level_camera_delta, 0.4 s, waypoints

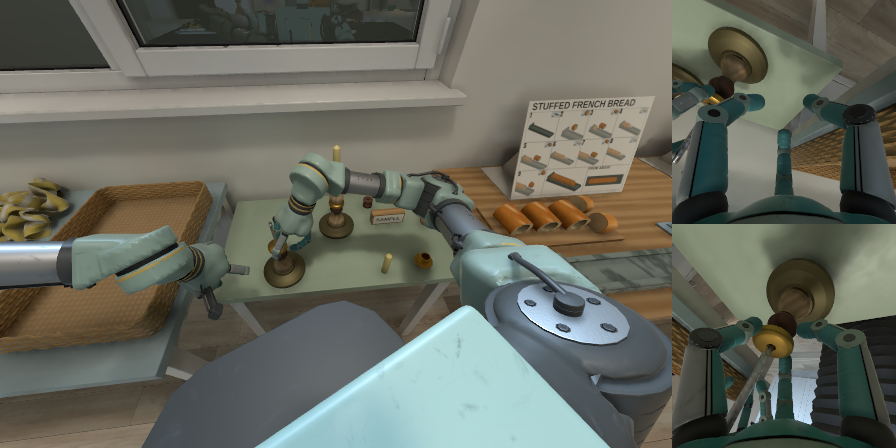R -141 495 364, -40 91 -7, 59 19 -78, 48, tips 0 -36 147, 22 12 144, -29 19 147. L -256 465 270, -2 90 44, -54 36 -76, 50, tips 0 33 147, 29 -17 147, -29 -16 147. Base. Head -29 48. Camera 1317, 0 74 67, 100 0 0

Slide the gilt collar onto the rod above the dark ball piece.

R500506500500500500488t500504499i505503502m502495499 L500500500500500500501t500501500i501499500m500500500 B500500500 E501500
